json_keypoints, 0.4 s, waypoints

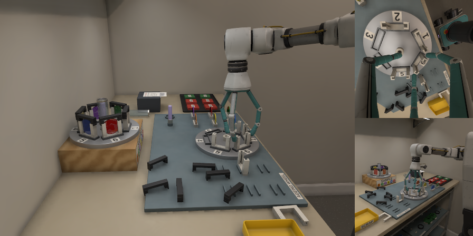R 468 -150 71, -7 11 -99, -53 84 13, 78, tips 0 -45 200, 39 23 200, -38 23 199. Base. Camera 679 570 414, -2 -93 -37, -100 2 0
{"arm": {"points": [476.2, -163.2, 189.9, 493.8, -191.2, 64.6, 442.1, -109.3, 77.1], "thumb": [0.0, -45.5, 199.6], "index": [39.0, 23.1, 199.7], "middle": [-38.4, 23.3, 198.9]}, "base": [0.0, 0.0, 0.000]}

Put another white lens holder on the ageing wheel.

{"arm": {"points": [477.0, -164.6, 195.5, 495.0, -192.8, 70.2, 442.9, -110.4, 82.8], "thumb": [0.0, -45.7, 199.6], "index": [39.1, 22.8, 200.0], "middle": [-39.4, 23.3, 199.9]}}
